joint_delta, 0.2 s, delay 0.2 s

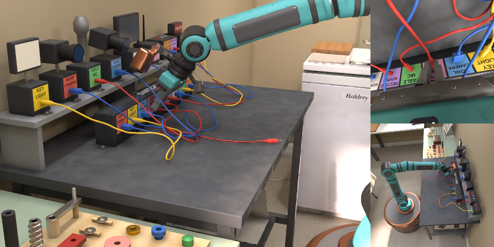R joints -12 -1 110 -12 40 22, 740 117 57, 53 -2 -85, 5 100 0, 11. Camera 211 1380 463, 31 -89 -32, -94 -33 1

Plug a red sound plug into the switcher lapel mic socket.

R499498503498497502510
